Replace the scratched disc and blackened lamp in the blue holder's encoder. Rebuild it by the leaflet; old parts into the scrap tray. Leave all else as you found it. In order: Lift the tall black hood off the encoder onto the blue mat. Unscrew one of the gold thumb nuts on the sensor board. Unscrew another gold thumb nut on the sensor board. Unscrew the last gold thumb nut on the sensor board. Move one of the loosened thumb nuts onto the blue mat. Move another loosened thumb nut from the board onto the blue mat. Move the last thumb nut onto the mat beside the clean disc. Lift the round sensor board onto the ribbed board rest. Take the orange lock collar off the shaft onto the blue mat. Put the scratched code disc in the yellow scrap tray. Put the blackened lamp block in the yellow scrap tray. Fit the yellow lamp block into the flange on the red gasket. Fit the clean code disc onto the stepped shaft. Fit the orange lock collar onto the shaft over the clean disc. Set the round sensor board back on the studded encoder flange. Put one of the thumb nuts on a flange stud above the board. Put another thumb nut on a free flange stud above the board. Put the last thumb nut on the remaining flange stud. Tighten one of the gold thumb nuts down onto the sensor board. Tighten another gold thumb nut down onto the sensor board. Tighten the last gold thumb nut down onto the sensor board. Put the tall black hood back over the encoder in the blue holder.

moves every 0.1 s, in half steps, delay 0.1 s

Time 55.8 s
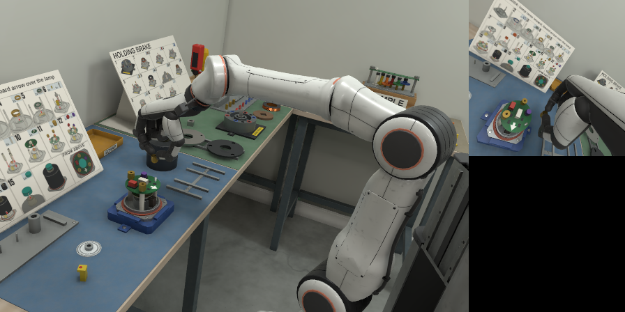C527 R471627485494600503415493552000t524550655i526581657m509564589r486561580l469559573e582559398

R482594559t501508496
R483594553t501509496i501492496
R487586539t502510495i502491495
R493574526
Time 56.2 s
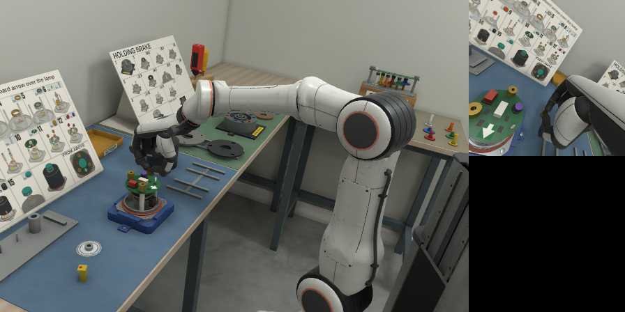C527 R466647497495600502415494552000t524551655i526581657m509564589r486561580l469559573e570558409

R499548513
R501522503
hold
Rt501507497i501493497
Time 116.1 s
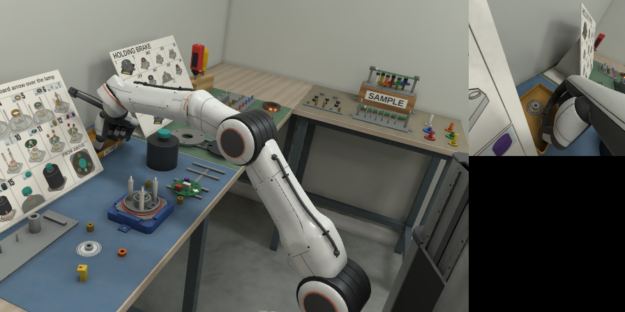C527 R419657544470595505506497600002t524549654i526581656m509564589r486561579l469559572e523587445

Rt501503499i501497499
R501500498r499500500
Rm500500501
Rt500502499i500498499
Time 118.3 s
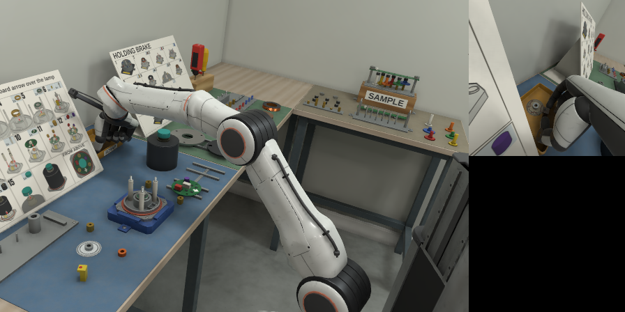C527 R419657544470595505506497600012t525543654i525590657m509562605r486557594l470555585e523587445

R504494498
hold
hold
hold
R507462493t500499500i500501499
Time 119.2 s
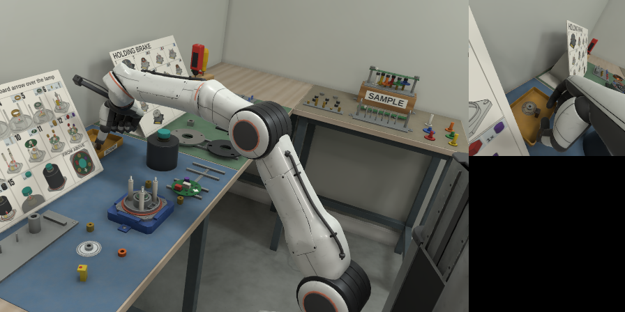C527 R426645538469595505506496600013t524542654i525591656m509562605r486557594l470555585e528580441

R564472401
R554476390498498499500
R548478384
R542482383
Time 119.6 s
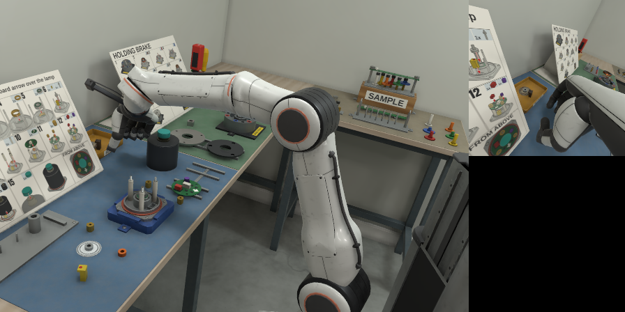C527 R439639516468595506506496600013t524542654i524591656m509562605r486557594l470555585e545566425

R538482378498498496500
R531484378
R527484376
R525486377
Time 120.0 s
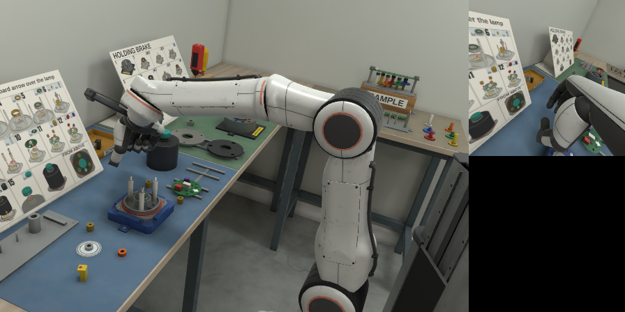C527 R446635490469595506506495600013t524542654i524591656m509562605r486557594l470555585e560560412

R522488377
R520490376
R519494375
R516506378
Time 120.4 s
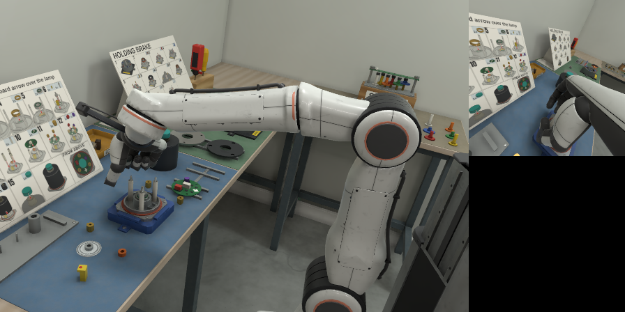C527 R451633464469595507506495600013t524542654i524591656m509562605r486557594l470555585e573558405

R513518381
R512526378
R511530375
R510532374
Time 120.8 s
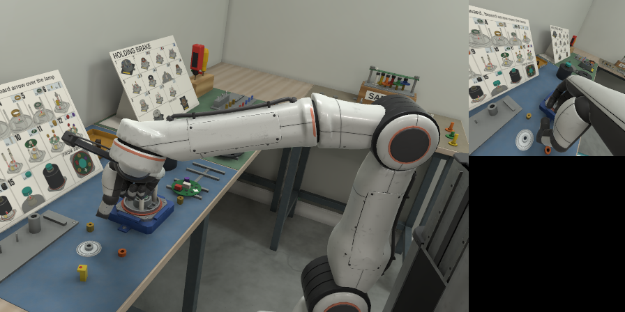C527 R454636437469595507506495600013t524542654i524591656m509562605r486557594l470555585e578558405

R510532377
R508532388
R508532404
R504522441
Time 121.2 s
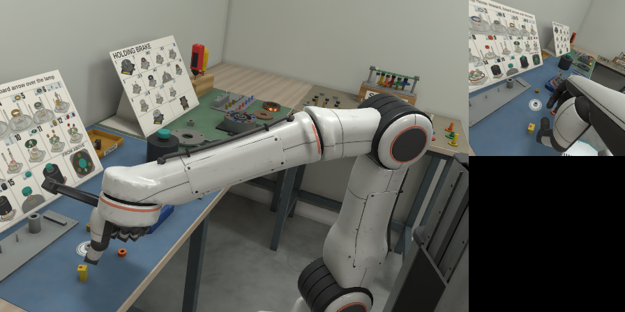C527 R456643412469595507506495600013t524542654i524591656m509562605r486557594l470555585e575558405

hold
hold
R502500501497498498500
hold
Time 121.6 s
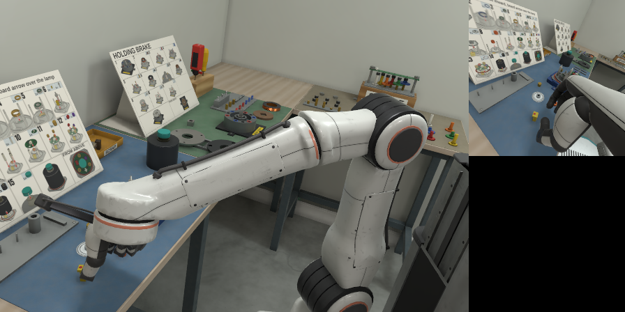C527 R457645407469595506505496600013t524542654i524591656m509562605r486557594l470555585e572558404

hold
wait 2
R499500502
hold
R499502502
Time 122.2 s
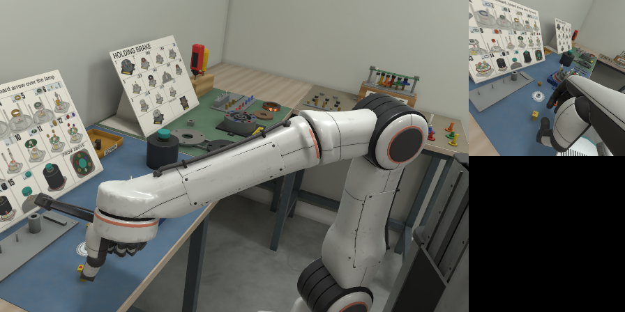C527 R457645407470595505505496600013t524542654i524591656m509562605r486557594l470555585e572558404

hold
hold
R502498501
R496506502500498500500
R487524506500496500500
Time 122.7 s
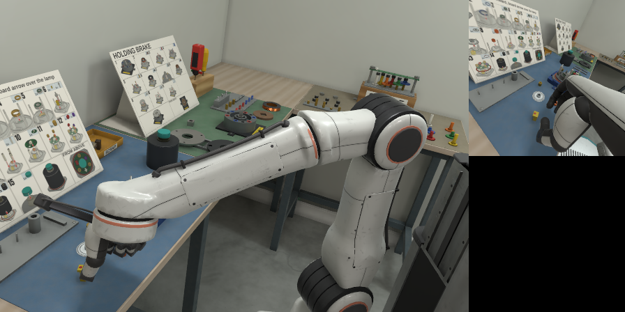C527 R456645407470595505505496600013t524542654i524591656m509562605r486557594l470555585e572558404

R478538510500494500500
R477540511499494502500
R482532510499496502500
R492522505
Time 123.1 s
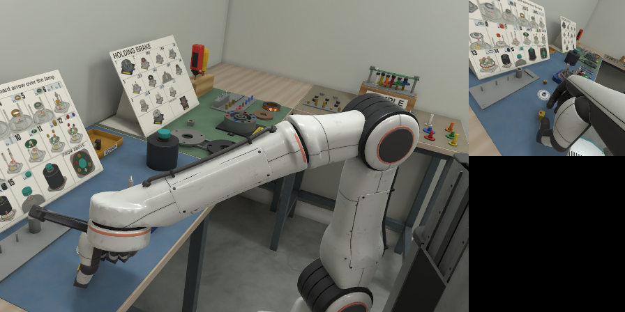C527 R452653409470595503501497600013t524542654i524591656m509562605r486557594l470555585e568558403

R499514502
R502512501
R502508501
R502504501
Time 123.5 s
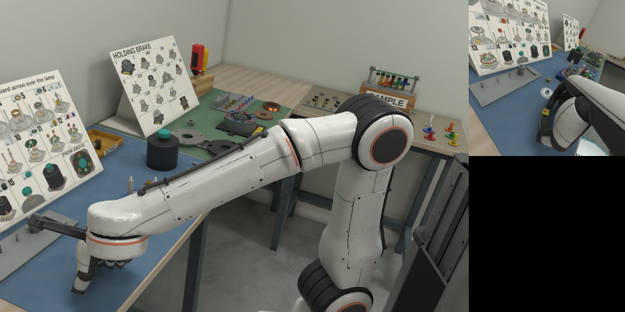C527 R451657409470595503500497600013t524542654i524591656m509562605r486557594l470555585e566559402

hold
hold
Rt500505500i501496500
hold
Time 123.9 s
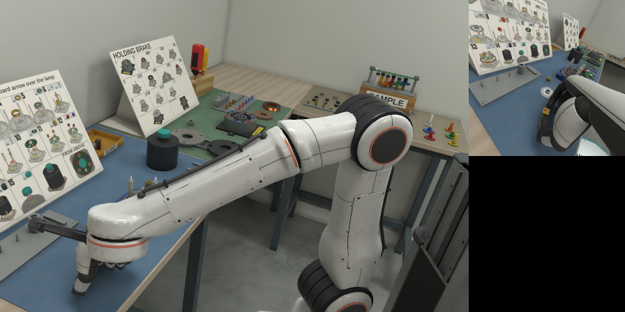C527 R451657409470595503500497600013t524542654i524591656m509562605r486557594l470555585e566559402

Ri501495500
Rt500502500i500495500
Rt500502500
Rt500502500i500495500
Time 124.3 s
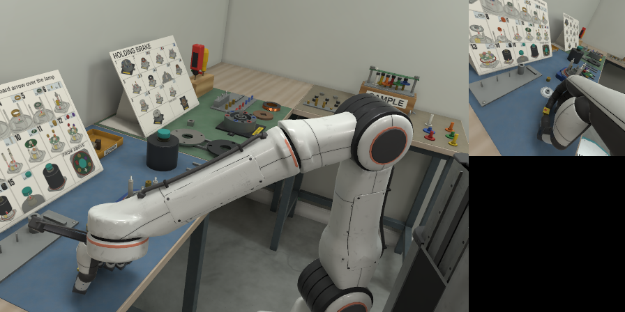C527 R451657409470595503500497600005t525547654i525585656m509562605r486557594l470555585e566559402

Rt500503500i501495500
Rt500499500i500499500
Rt500503498i500497498m500500499r500500499l501500499
Rt501508496i501493496m500500496r500500496l501500496
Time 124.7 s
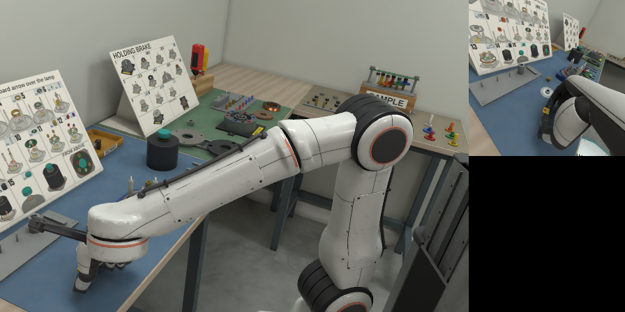C527 R451657409470595503500497600003t524547655i526583657m509562605r486557594l470555585e566559402

Rt501512495i502490495m500500495
Rm500500495r500500496l501501496
Rt502512495i502490495m500500495r500500496l501501496
Rm500500496r499500496
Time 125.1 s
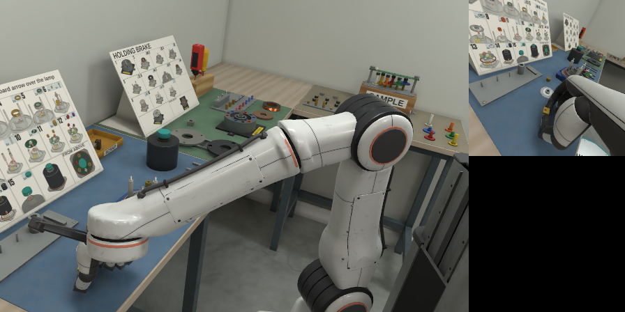C527 R451657409470595503500497600001t524549654i526581656m509562599r486557589l470556580e566559402

Rm500500496r499501496l500501497
Rm500500496r500501496l500501497
Rm500500496r500501496l500501497
R501492503m500500496r500501496l500501497
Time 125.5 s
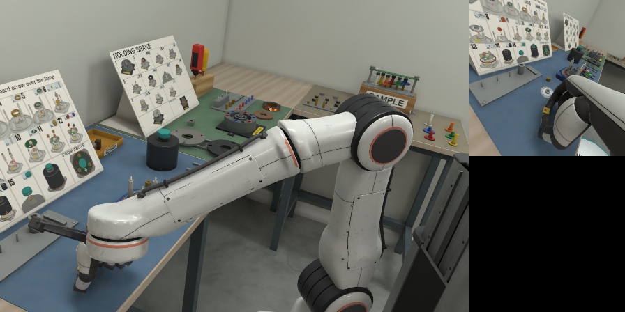C527 R451657409470595503500497600001t525550654i526581656m509562594r486558584l470557576e566559402

R503478507500502500500
R514462527500508500500m500502498r499502498l500501498
R530450566500514500500
R544444593500520500500
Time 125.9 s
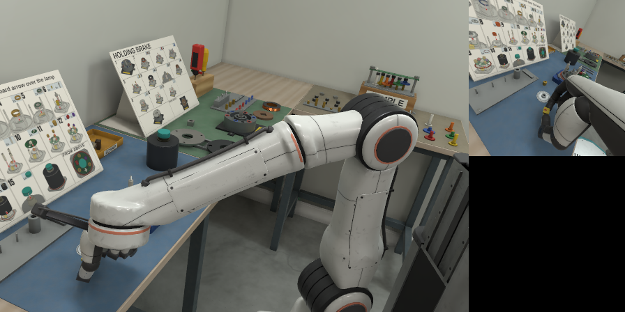C527 R453652414470595504504497600001t525550654i526581656m509563590r486559580l469559573e568558403

R548444600502524501500m500501499r500502499l500501499
R545448598502524501500
R545448598503524499500
R545446598503524499500
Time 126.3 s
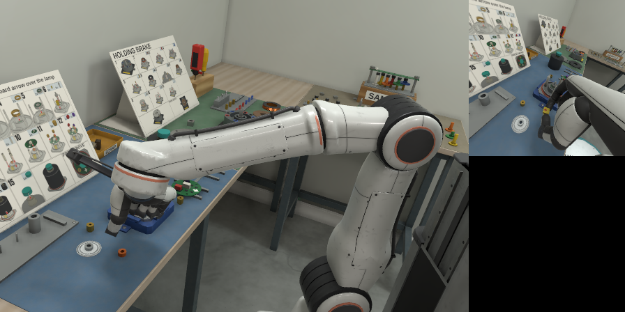C527 R463640436470595509521498598002t525550654i526581656m509564589r486561579l468560572e579558405

R544446600503524499500
R545456598503524499500
R541476589503524499500
R532500569503520499500
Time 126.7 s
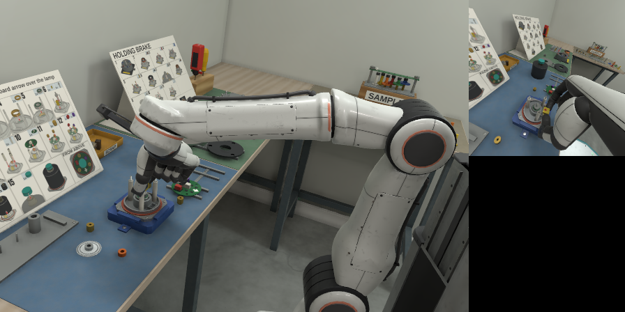C527 R473630457472595513537498593002t525550654i526581656m509564589r486561579l468560572e585559404

R518528539
R507544516503504499500
R501548506
R502548501
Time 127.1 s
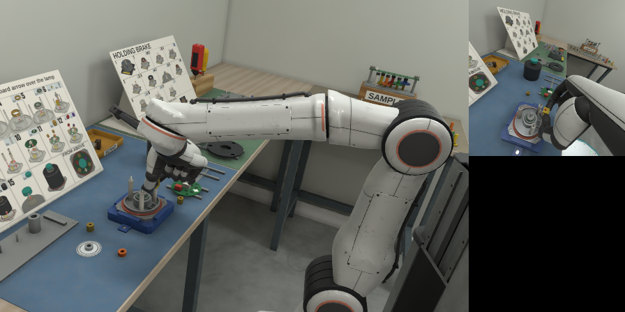C527 R476636465473595516543498590002t525550654i526581656m509564589r486561579l468560572e584559403

R500548500
R500538500
R500518500
R503502499
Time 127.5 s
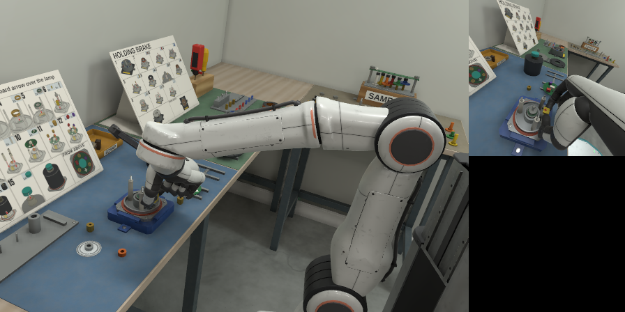C527 R476645465473595516543497590002t525550654i526581656m509564589r486561579l468560572e581558404

hold
hold
hold
R499504502497500517500
R501510503493500534500
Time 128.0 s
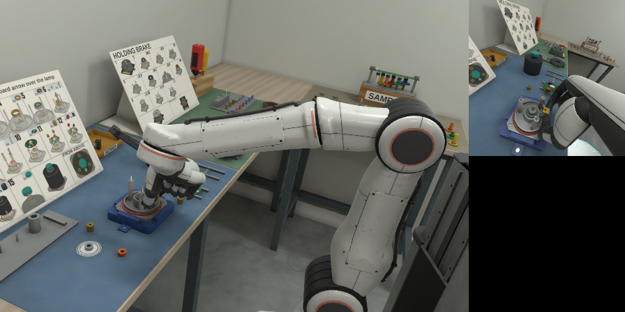C527 R477645465473595516543497590002t525550654i526581656m509564589r486561579l468560572e581558404

R505512503492500540500
R503510502490500539500
R501508503494500525500
R499506502
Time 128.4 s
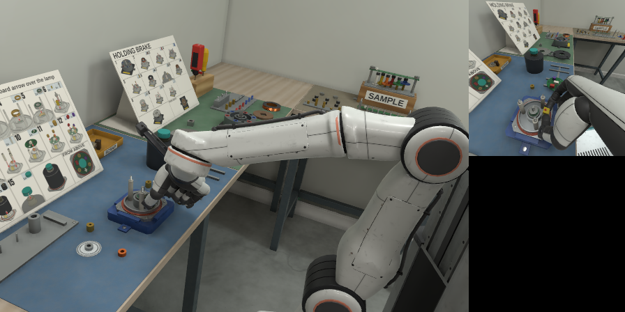C527 R475647465449585511542514590002t525550654i526581656m509564589r486561579l468560572e593560400

R500508500
R500506500
R502502501
R503500502
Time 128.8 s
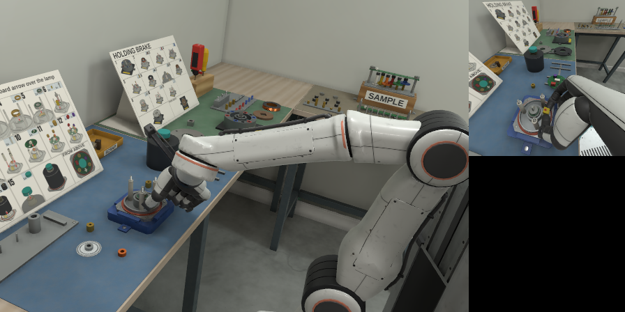C527 R475649465446583510541516590002t525550654i526581656m509564589r486561579l468560572e594560399

R505500503
R505500503501500498500
R502500501502500485500
R496500500506500471500
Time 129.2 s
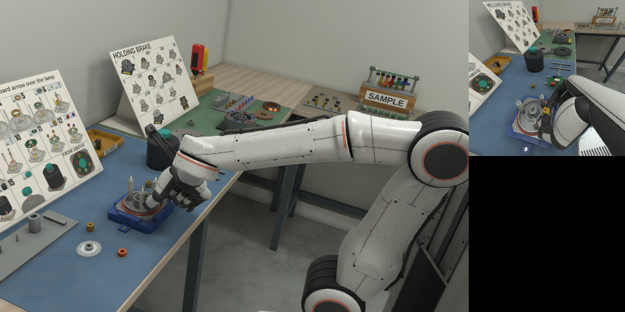C527 R475649465446583511541515590002t525549654i526581656m509564589r486561579l468560572e594560399

R493500500507500466500
R493502500506500471500
R493506500505500477500
R494510499504500482500
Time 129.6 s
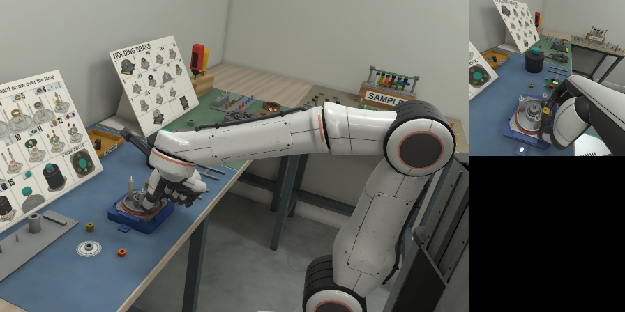C527 R475649465465593515543502590002t525549654i526581656m509564589r486561579l468560572e583559403

hold
hold
R500500500500500500500
hold
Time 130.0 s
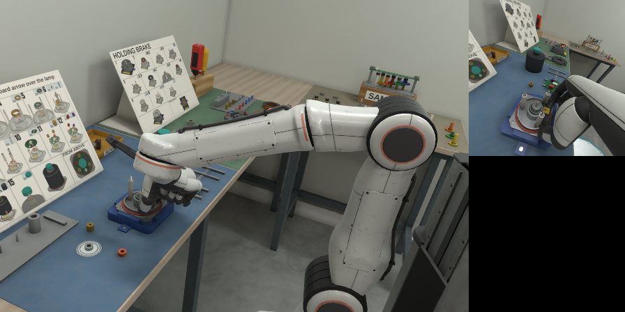C527 R475650465473595517543497590002t525549654i526581656m509564589r486561579l468560572e578558404

hold
Rt501506498i501495498
Rt500499500i500499500
Ri500501500
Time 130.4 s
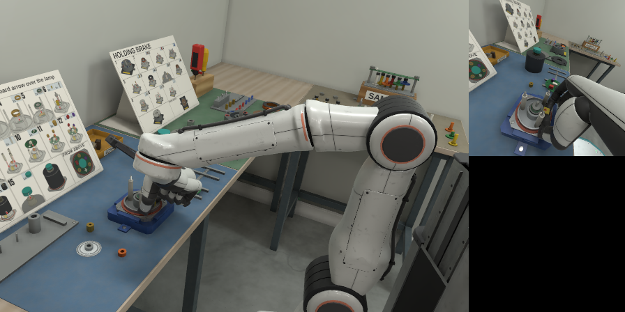C527 R475650465473595517543497590002t525549654i526581656m509564589r486561579l468560572e578558404

Rt500498500i500502500
Rt500498500i500502500
Rt500497500i499503500
hold
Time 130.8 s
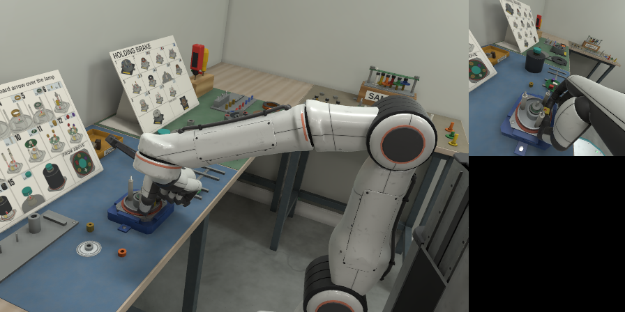C527 R475650465473595517543497590006t525547654i526584656m509564589r486561579l468560572e578558404

Rt500497500
R500500500t500497500i500502500
hold
R503496499t500494501i499506500m500499504r500499502l500499502
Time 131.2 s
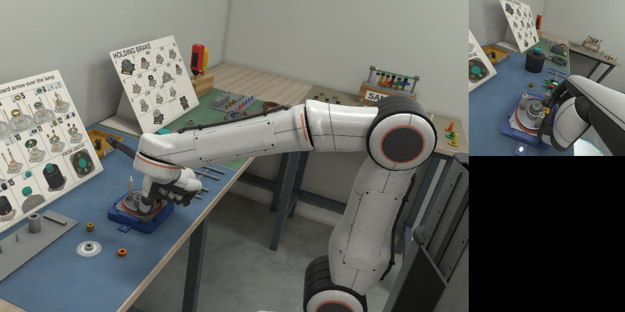C527 R475650465473595517543497590007t525546653i525585655m509564589r486561579l468560572e578558404

R507492497t500493502i499506501m500499508r500500505l501496504
R509486496t499493502m500499508r500498505l501498505
R510482495t499494502i500500501m500500509r500497509l501498508
R508488498t499502500m500499507l501499507
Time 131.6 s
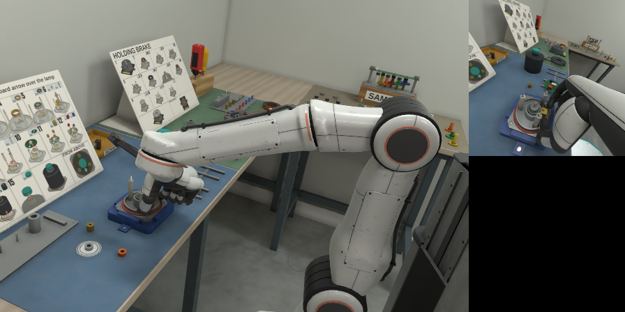C527 R476649465473595517543497590017t525539655i525591656m509563597r486560585l469557577e579558404

Rt500504499m500499506r500501505l501499505
Rm500500503r500500503l501500503
R500498500t500502500m500500502
Rr500499502
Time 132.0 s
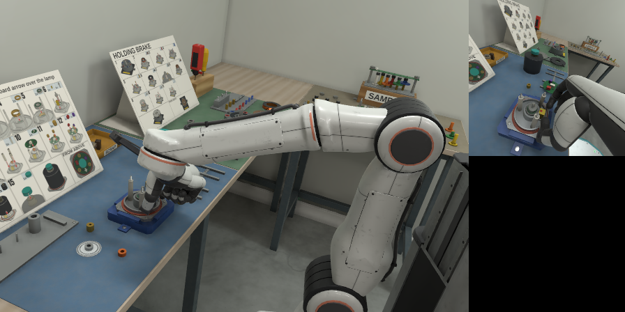C527 R477648465473595517543497590013t525542654i525591657m509562604r486558592l470556584e581558404

Rl500500501
hold
R500480500
R500448500
R499426497500498500500
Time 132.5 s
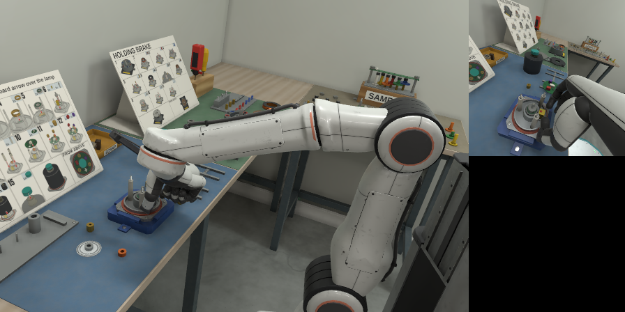C527 R477646465473595517543497590012t524543655i525591657m509562605r486558593l469556585e581558404

R497424493499496497500
R482444480499482494500
R461472457497460489500
R449492442499444483500
